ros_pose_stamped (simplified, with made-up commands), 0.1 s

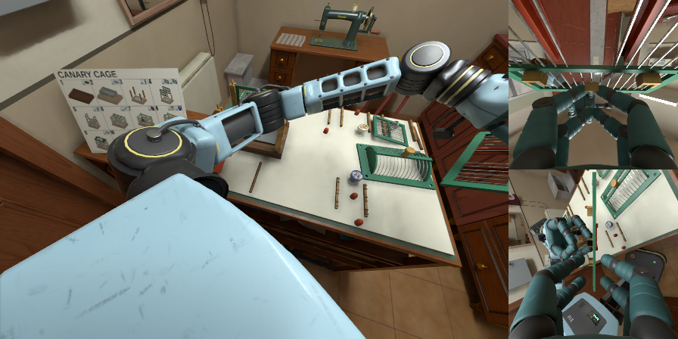R 508 -165 398, 0 71 -71, 0 -71 -71, 21, tips 19 -19 131, 19 18 131, -19 18 131, -19 -19 131. L 537 -103 372, -2 -100 1, 100 -2 0, 11, tips 19 11 130, 19 -16 130, -19 -5 130, -19 4 130. Base. Head 51 57. Camera 98 53 537, 33 42 -84, 78 -62 0
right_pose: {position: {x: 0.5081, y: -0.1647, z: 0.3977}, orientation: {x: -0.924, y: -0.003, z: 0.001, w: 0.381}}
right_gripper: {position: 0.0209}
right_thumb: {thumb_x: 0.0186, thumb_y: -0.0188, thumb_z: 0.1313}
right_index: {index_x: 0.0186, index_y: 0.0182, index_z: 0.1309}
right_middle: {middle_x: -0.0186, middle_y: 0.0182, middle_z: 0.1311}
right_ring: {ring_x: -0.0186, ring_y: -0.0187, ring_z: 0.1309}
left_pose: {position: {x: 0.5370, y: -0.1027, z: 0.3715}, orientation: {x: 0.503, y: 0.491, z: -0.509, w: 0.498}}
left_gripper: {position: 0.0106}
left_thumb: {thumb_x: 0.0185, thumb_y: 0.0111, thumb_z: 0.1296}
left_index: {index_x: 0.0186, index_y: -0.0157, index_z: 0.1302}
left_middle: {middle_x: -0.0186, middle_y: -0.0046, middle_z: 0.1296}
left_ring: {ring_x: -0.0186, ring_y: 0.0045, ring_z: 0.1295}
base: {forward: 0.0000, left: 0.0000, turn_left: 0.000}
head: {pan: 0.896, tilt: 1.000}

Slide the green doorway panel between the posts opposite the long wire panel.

right_pose: {position: {x: 0.5049, y: -0.1491, z: 0.3810}, orientation: {x: -0.924, y: -0.002, z: 0.001, w: 0.381}}
right_gripper: {position: 0.0211}
right_thumb: {thumb_x: 0.0186, thumb_y: -0.0190, thumb_z: 0.1314}
right_index: {index_x: 0.0186, index_y: 0.0183, index_z: 0.1313}
right_middle: {middle_x: -0.0186, middle_y: 0.0185, middle_z: 0.1312}
right_ring: {ring_x: -0.0186, ring_y: -0.0184, ring_z: 0.1315}
left_pose: {position: {x: 0.5371, y: -0.1028, z: 0.3715}, orientation: {x: 0.503, y: 0.491, z: -0.509, w: 0.498}}
left_gripper: {position: 0.0000}
left_thumb: {thumb_x: 0.0186, thumb_y: -0.0177, thumb_z: 0.1118}
left_index: {index_x: 0.0186, index_y: 0.0282, index_z: 0.0953}
left_middle: {middle_x: -0.0186, middle_y: 0.0342, middle_z: 0.0938}
left_ring: {ring_x: -0.0186, ring_y: -0.0342, ring_z: 0.0946}
head: {pan: 0.894, tilt: 1.000}
